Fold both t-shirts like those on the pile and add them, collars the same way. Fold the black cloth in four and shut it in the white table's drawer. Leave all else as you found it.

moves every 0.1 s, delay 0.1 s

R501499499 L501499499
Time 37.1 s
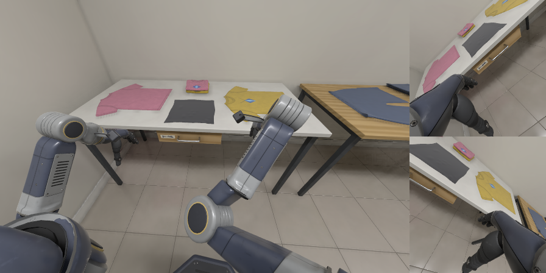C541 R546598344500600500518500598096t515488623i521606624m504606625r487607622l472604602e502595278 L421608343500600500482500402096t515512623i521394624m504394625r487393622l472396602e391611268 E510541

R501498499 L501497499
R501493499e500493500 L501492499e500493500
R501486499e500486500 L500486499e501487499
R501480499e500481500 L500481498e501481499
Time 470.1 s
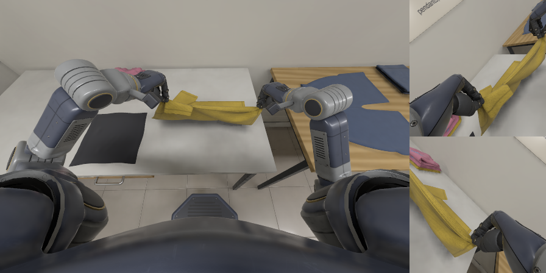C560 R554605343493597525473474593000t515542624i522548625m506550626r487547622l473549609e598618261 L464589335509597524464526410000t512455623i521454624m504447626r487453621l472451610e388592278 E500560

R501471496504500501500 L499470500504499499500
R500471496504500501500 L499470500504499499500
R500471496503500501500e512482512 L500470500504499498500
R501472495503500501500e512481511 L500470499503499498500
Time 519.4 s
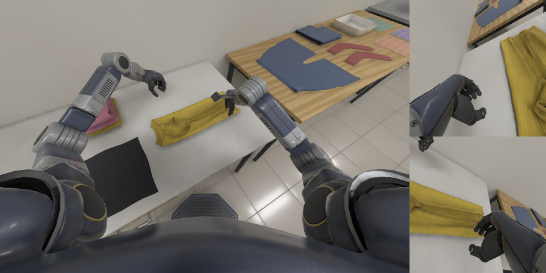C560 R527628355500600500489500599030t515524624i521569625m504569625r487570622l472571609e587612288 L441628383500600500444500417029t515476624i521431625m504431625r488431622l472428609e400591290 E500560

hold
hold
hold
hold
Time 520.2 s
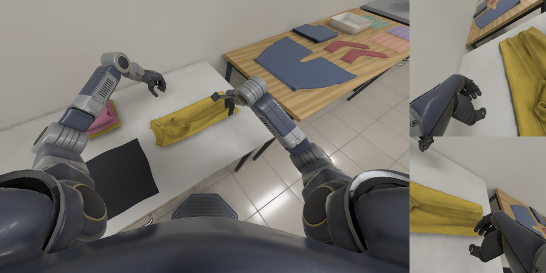C560 R526628355500600500489500599030t515524624i521569625m504569625r487570622l472571609e586612287 L440628383500600500444500417029t515476624i521431625m504431625r488431622l472428609e398591291 E500560

R485501493500499500500 L498500494500502500500
R469502486500498500500 L496502489500504500500
R463502483500498500500 L494503487500504500500
R463502484500498500500 L495502486500504500500
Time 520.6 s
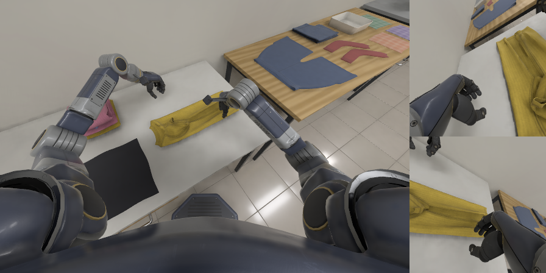C560 R517628351500600500488500599030t515524624i521569625m504569625r487570622l472571609e582612288 L439628380500600500441500419029t515476624i521431625m504431625r488431622l472428609e397592289 E500560

R464503485501498500500e482498512 L495502487500505500500
R465503484500498500500e482497512 L496502487500505500500
R465503484500498500500e479498512 L495503487500504500500
R464503484500498501500e478498511 L495503487500504500500
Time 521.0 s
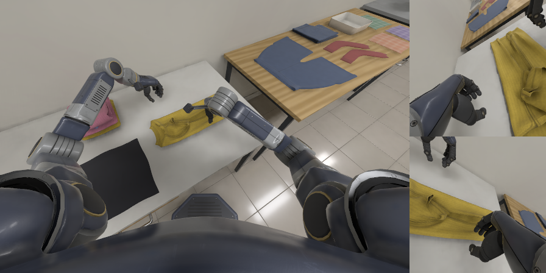C560 R499630344500600500484500599030t515524624i521569625m504569625r487570622l472571609e571612295 L436630374500600501435500424029t515476624i521431625m504431625r488431622l472428609e394595284 E500560

R464502484500497501500 L495503487500505500500
R465502484500497500500 L496502488500505500500
R465503485500498500500 L496502488499504500500
R465503485500498500500 L495502487499504500500
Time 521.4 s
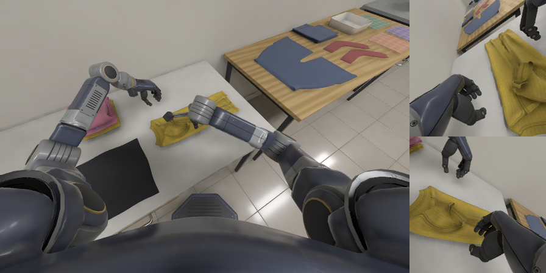C560 R486631338500600500481500598030t515524624i521569625m504569625r487570622l472571609e564611298 L434631370500600501431500428029t515476624i521431625m504431625r488431622l472428609e393597281 E500560

R465502484500498501500 L495502487500504500500
R465502484501498501500e473494507 L496502487500504500500
R465502484501498500500e473492506 L496502487500505500500
R465502484500497500500e471493504 L496503487500505500500
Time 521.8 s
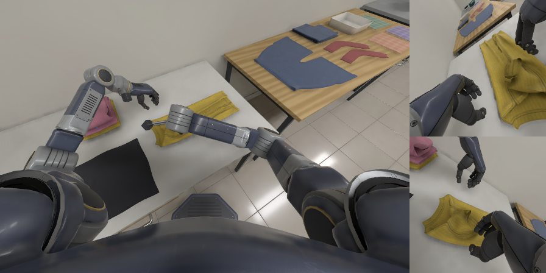C560 R470633331500600500478500598030t515524624i521569625m504569625r487570622l472571609e551609301 L432632365500600500426500432029t515476624i521431625m504431625r488431622l472428609e392598277 E500560

R465503484e471494502 L496503488500504500500
R467504486500498501500e473494500 L496503488500504500500
R478507490 L497506490500503500500
R489511495 L500511493500502500500
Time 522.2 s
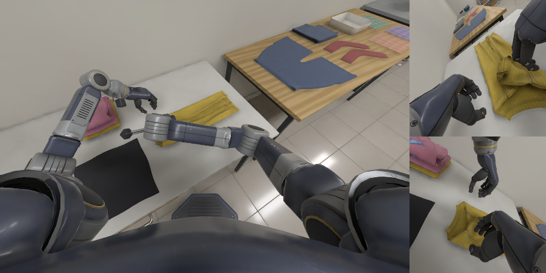C560 R454635325500600500475500597030t515524624i521569625m504569625r487570622l472571609e537606302 L430635359500600500422501438029t515476624i521431625m504431625r488431622l472428609e391601272 E500560

R494513497500499500500 L502513495499502500500
R494514498 L501513496e501503497
R493514497501499501500 L501514495500502500500e500503496
R494513497 L500514494
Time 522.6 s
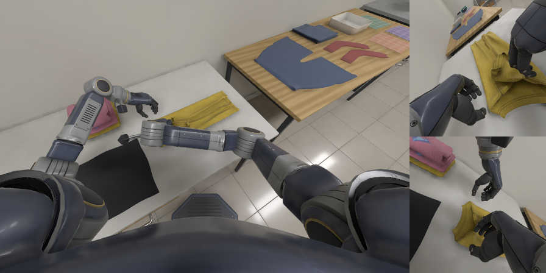C560 R451641324500600500474500596030t515524624i521569625m504569625r487570622l472571609e535607300 L430641358500600500421500439029t515476624i521431625m504431625r488431622l472428609e391603271 E500560

R494513498 L500513494500501500500
R494512498500499500500 L501511495500502501500
R497508498 L502507497
hold
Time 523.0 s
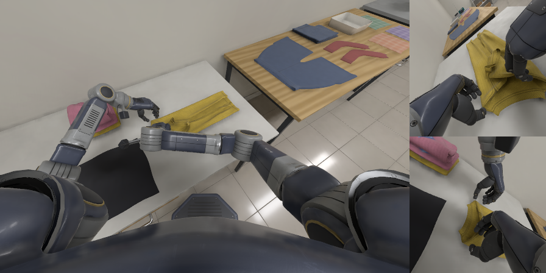C560 R448646323500600500472500596030t515524624i521569625m504569625r487570622l472571609e534608299 L430646356500600500419500442029t515476624i521431625m504431625r488431622l472428609e392605269 E500560

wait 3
R501499499
R502498499
hold
hold
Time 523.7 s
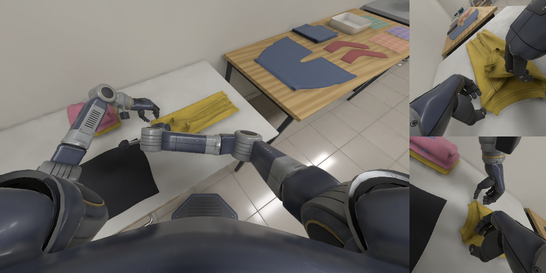C560 R448646323500600500472500596030t515524624i521569625m504569625r487570622l472571609e534609299 L430646356500600500419500442029t515476624i521431625m504431625r488431622l472428609e392605269 E500560

hold
R501503499 L503502499
R502506500 L504506499
R503507500 L504507498
R503507500 L504507498
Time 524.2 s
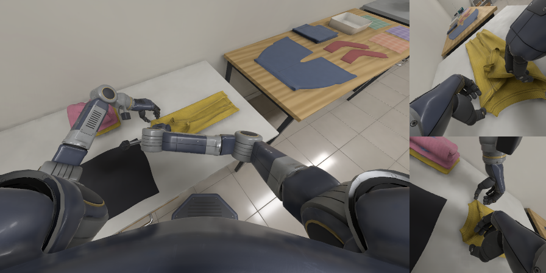C560 R449648324500600500472500596030t515524624i521569625m504569625r487570622l472571609e535610298 L431648356500600500419500442029t515476624i521431625m504431625r488431622l472428609e393606269 E500560

R502508500 L504507499
R502508500 L504507499
R503507500 L504507498
R503506500 L504506498501500499500
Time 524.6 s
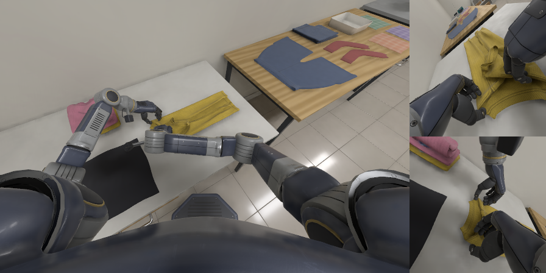C560 R449651324500600500472500596030t515524624i521569625m504569625r487570622l472571609e535611297 L432651356500600500419500442029t515476624i521431625m504431625r488431622l472428609e394608268 E500560

L502503499
R501501499
hold
hold
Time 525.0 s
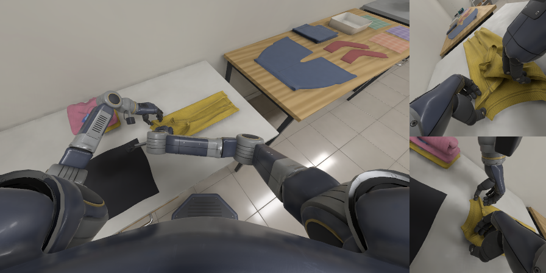C560 R450653324500600500472500596030t515524624i521569625m504569625r487570622l472571609e536611297 L433653356501600500419501442029t515476624i521431625m504431625r488431622l472428609e395609268 E500560

hold
L501500499
R501501499
R501502499 L501501499
R501503499 L501502499
R501504499
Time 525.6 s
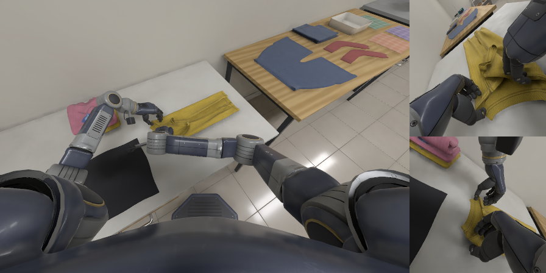C560 R450654324500600500472500596030t515524624i521569625m504569625r487570622l472571609e536612297 L433653356501600500419501442029t515476624i521431625m504431625r488431622l472428609e395609268 E500560

R501503499499501500500
R501503499 L501501499
L501502499
R501503498
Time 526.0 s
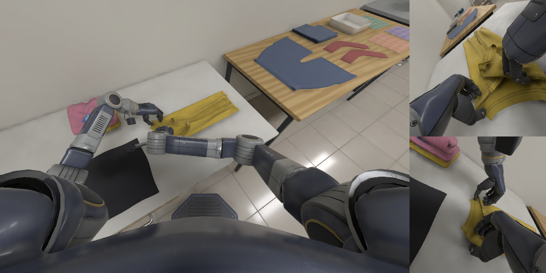C560 R449654325500600500473500596029t515524624i521569625m504568625r487570622l472571609e536612297 L433654356501600501419501442029t515476624i521432625m504431625r488431622l472428609e395609268 E500560

Li500499501m500500501
hold
Rm500502501
hold
Rt500503500i500496500m500498501r500495500l500496500 Lt500496500i500504500m500504500r500504500l500504500
Rt500504500m500497501l500495500 L500502499i500506500m500505500r500505500l500505500
R501503499t500504500i500495500m500497501r500495500l500495500 L500503499t500496500i500506500m500506500r500505500l500505500
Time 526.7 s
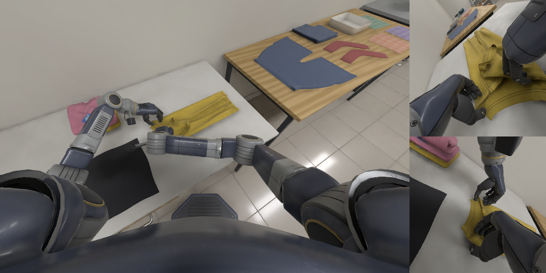C560 R449654325500600501473499596027t515526624i521567625m504567625r487567622l472569609e536612297 L433654356501600501419501442025t515474624i521433626m504433626r488433622l472430609e395609268 E500560

Rt500504500i500495500m500496501r500495500l500495500 Lt500496500i500506500m500505500r500505500l500505500
Rt500504500i500495500m500496501r500495500l500495500 Lt500496500i500507500m500505500r500505500l500505500
Ri500495500m500496501r500494500l500495500 Lt500496500i500507500m500506500r500505500l500505500
R501503497t500504500i500495500m500496501r500494500l500495500 Lt500496500i500508499m500506500r500505500l500505500
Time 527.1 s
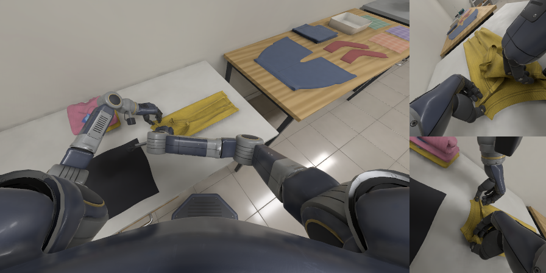C560 R449654325500600501473499596017t515531624i521561626m504562625r487561622l472563609e535612297 L433654356501600501419502442015t515469624i521440626m504439626r488439622l472437609e395609268 E500560

Rt500504500i500494500m500496501r500494500l500495500 Lt500496500i500508499m500506500r500505500l500505500
R501502497t500504500i500494499m500496500r500494500l500495500 Lt500495500i500508499m500506500r500505500l500505500
Rt500504500i500493499m500495500r500494500l500495500 Lt499495500i500507499m500506500r500505500l500505500
R501503498t500505500i500494500m500495500r500494500l500495500 Lt499494499i500507498m500506499r500505500l500505500
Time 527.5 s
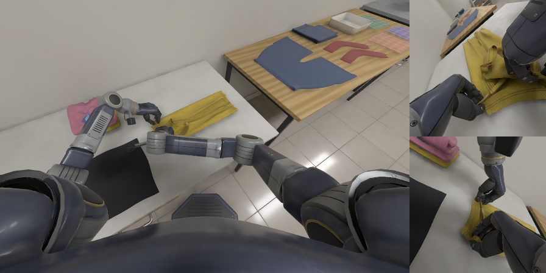C560 R449654325500600500473500596008t515534624i521555625m504558625r487554622l472556609e535612297 L433654356501600501419502442004t516466625i521447626m504446626r488446622l472443609e395609268 E500560

Rt500505500i500495500r500494499l500495500 Lt500493499m500506499r500506500l501505500
Rt500507500i500493499m500501501l501495500 Lt500493499m500505499r500505500l501505500
Rt500508499m500502500 Lt501491498i499505499m501502499
Rt500509499 Lt502478491i498512495m501506496
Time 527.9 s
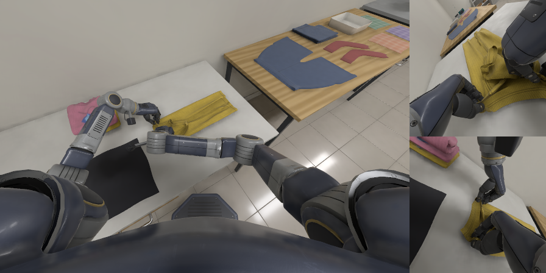C560 R449654325500600500473500596003t515535626i522552626m504555625r487547621l472550609e535612297 L433654356501600501419501442000t515464625i522449626m503450626r488452622l473449609e395609268 E500560

Rt502518494i499491497m500496499 Lt504466483i497520491m501510494l500501500
Rt504530487i498484493m500492498 Lt505463481i497520490m501511494
Rt505539479i497478489m501489496 L500503499m501510495
Li497520490
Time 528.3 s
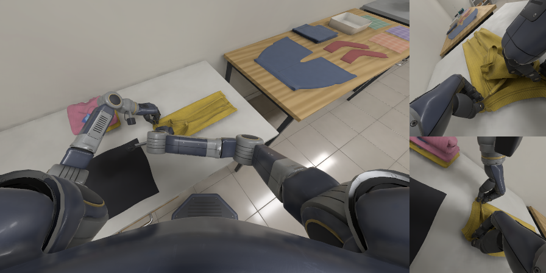C560 R449654325500600500473500596000t513537625i519551625m504554625r487547621l473549609e535612297 L433654356501600501419501442000t515462625i522450625m504451625r488453622l473451609e395609268 E500560

hold
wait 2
R500502499
hold
R500503499
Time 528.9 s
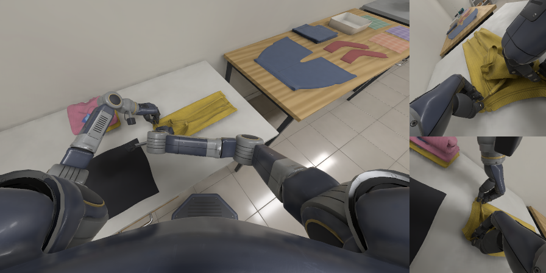C560 R449654325500600500473500596000t514538625i521551626m505554625r487547621l473549609e535612297 L433654356501600501419501442000t515462624i522450626m502452624r488453622l473451609e395609268 E500560

hold
R500502499
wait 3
R500503499
hold
hold
R503495500499499501500 L502496500499500502500
R504488501 L503488501498500503500
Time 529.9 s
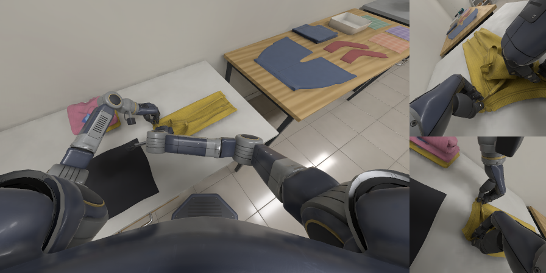C560 R449654325500600500473500596000t514538625i521551626m505554625r487547621l473549609e535612297 L433654356501600501419501442000t515462624i522450626m502452624r488453622l473451609e395609268 E500560

R505483501499500502500 L505483502499500503500
R505481501499500502500 L506481501499500502500
R505481501499499502500 L505481501499499502500
R506481501499499502500 L505481502498499503500
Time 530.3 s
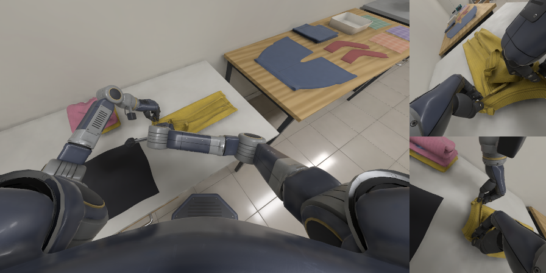C560 R451648326497600498473501596000t514538625i521551626m505554625r487547621l473549609e537611297 L434648356497600498419497442000t515461624i522450626m502452624r488453622l473451609e394606271 E500560

R509480503498500503500 L508480504498500503500
R512478506498500504500e511496506 L511478506498500504500
R513477507498500504500e512495506 L513477506498500504500
R513477506498500504500e511496505 L513476506498500504500
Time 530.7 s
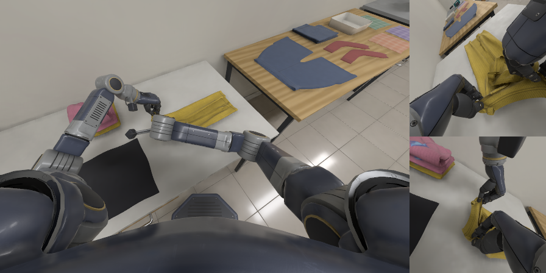C560 R454639327493600496472502596000t514538625i521551626m505554625r487547621l473549609e541610300 L437639358492600495420491441000t515461624i522450626m502452624r488453622l473451609e393601277 E500560

R513477505498500504500 L512477507498500504500
R514478506497500503500 L513478507498500504500e504479522
R516481507497500503500 L515480508498500504500
R518484509498500504500 L517483509498500504500
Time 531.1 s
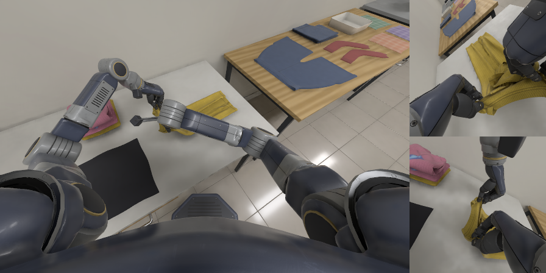C560 R459629330487599492472504596000t514538625i521551626m505554625r487547621l473549609e546608301 L442630362486599492420484442000t515461624i522449626m502452624r488453622l473451609e394592286 E500560

R518485509498500504500 L519485510498500504500
R519486509498500504500 L519485509498500504500
R519486509498500504500 L518485509498500504500
R517487508497500504500 L516486509498500503500
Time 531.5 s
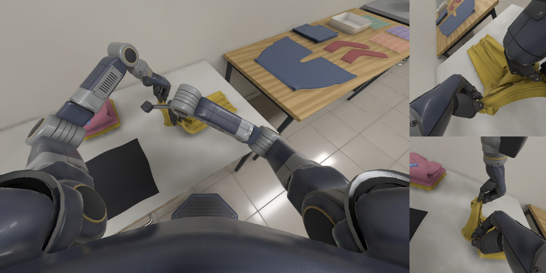C560 R466623335481598489472505596000t514538625i521551626m505554625r487547621l473549609e552609301 L449623366480597488421477442000t515461624i522449626m502452624r488453622l473451609e399585295 E500560

R511491505 L510491505499500502500
hold
hold
hold
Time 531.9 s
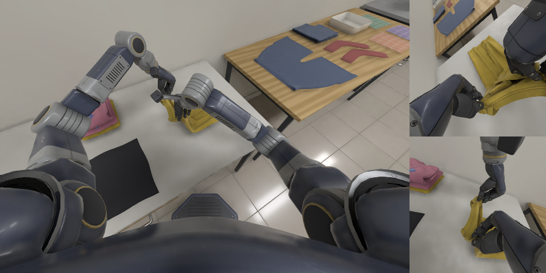C560 R471619337478597486471507596000t514538625i521551626m505554625r487547621l473549609e555609301 L453619369477596486422473443000t515461624i522449626m502452624r488453622l473451609e403581300 E500560

L501500499
hold
L502500499
hold
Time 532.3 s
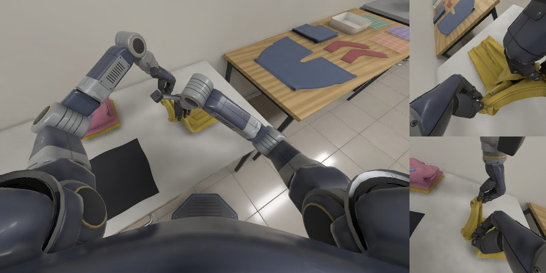C560 R471619337478597486471507596000t514538625i521551626m505554625r487547621l473549609e555609301 L453619369477596487422474443000t515461624i522449626m502452624r488453622l473451609e403581300 E500560

L501500499
hold
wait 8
B502497500
B508488500
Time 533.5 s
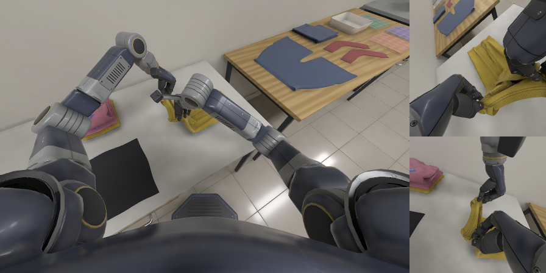C560 R471619337478597486471507596000t514538625i521551626m505554625r487547621l473549609e555609301 L454619369477596487422474443000t515461624i522449626m502452624r488453622l473451609e403581300 E500560

B516476501
B522466501
B528458500
B532452500
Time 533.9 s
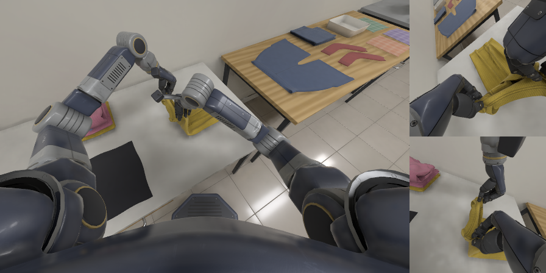C560 R472619338478597487472507596000t514538625i521551626m505554625r487547621l473549609e557609302 L455619369478597487422474443000t515461624i522449626m502452624r488453622l473451609e405581301 E500560

B533449501
B532450501
B530454501
B527460501
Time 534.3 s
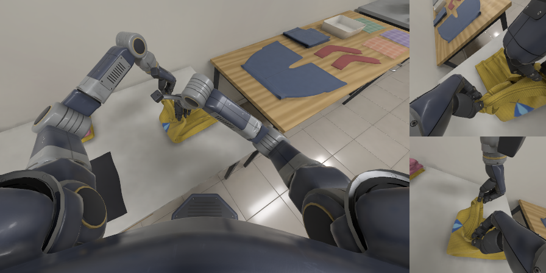C560 R471619337478597486472507596000t514538625i521551626m505554625r487547621l473549609e555609301 L453620369477596486422473443000t515461624i522449626m502452624r488453622l473451609e403581300 E500560

B521468500
B514479500
B506491500
hold
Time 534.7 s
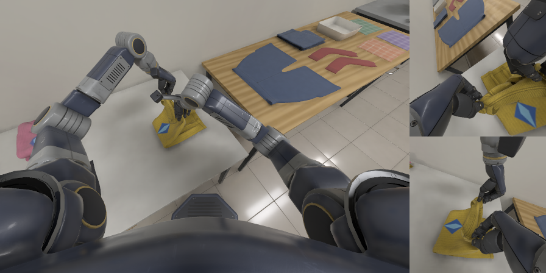C560 R470619337478596486471507596000t514538625i521551626m505554625r487547621l473549609e553609300 L453619368477596486422473443000t515461624i522449626m502452624r488453622l473451609e401581299 E500560

hold
hold
hold
hold
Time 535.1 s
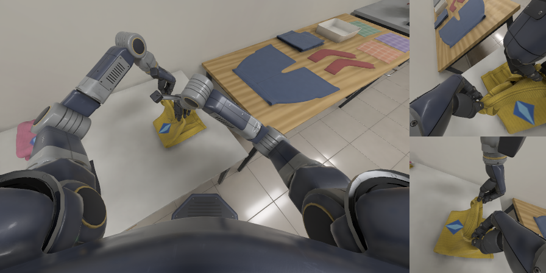C560 R471619337478597487471507596000t514538625i521551626m505554625r487547621l473549609e556609302 L454619369477597487422474443000t515461624i522449626m502452624r488453622l473451609e404581301 E500560

hold
hold
hold
hold
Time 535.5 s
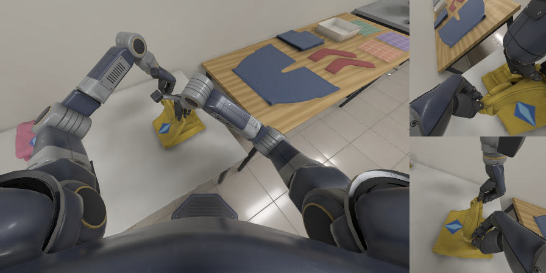C560 R471619337478597486472507596000t514538625i521551626m505554625r487547621l473549609e555609301 L454619369477596486422474443000t515461624i522449626m502452624r488453622l473451609e403581300 E500560

R508506503498500503500 L507506502499500501500
R515512506496500506500 L514512505499500503500
R518515507496500508500 L517514507498501504500
R518515506496501508500 L517513507498501503500
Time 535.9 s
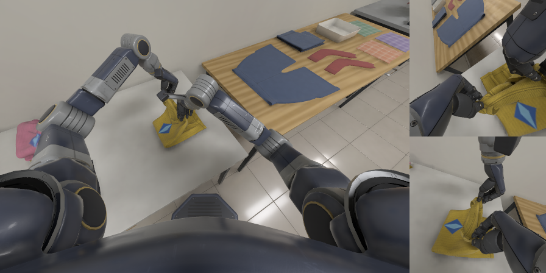C560 R474622339474595484471509595000t514538625i521551626m505554625r487547621l473549609e559612298 L456622370476596485423472443000t515461624i522449626m502452624r488453622l473451609e406582302 E500560

R517515506496501507500 L516513506499500503500
R516515506496500507500 L514514505499500503500
R514515506496500507500 L512514505499500503500
R513516505496500507500 L511515505499500503500
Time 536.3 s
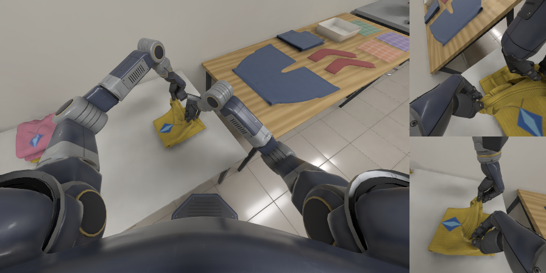C560 R481629342462590477471512595000t514538625i521551626m505554625r487547621l473549609e565620288 L463629373470594482424466445000t515461624i522449626m502452624r488453622l473451609e415582307 E500560

R512517504496500507500 L511516504499500503500
R511516503497500506500 L511515503498500503500
R511516503497500506500 L510515504498500503500
R511516504496500506500 L509515504499500503500
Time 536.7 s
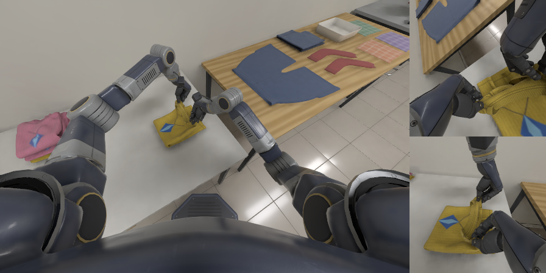C560 R485636344454585473469514594000t514538625i521551626m505554625r487547621l473549609e567623282 L467636375467592480426461446000t515461624i522449626m502452624r488453622l473451609e421583309 E500560

R509514503497500506500 L508514502499500503500
R506512502498500505500 L506511501499500503500
R505511501498500504500 L504510501
R505511501497500503500e503501497 L504510501500500502500
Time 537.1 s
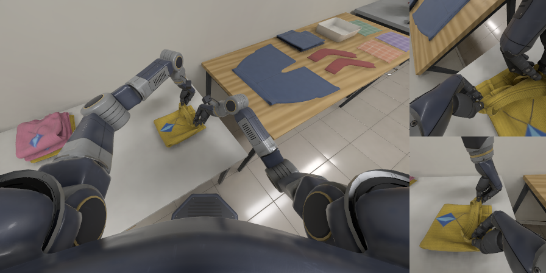C560 R488642346446578468468516593000t514538625i521551626m505554625r487547621l473549609e567626277 L470642377462590478428456447000t515461624i522449626m502452624r488453622l473451609e428584312 E500560

R505511501498501503500e503501497 L504510501499500502500
R505509501498501504500 L505509501
R503506500 L503505500500500501500
L501501499
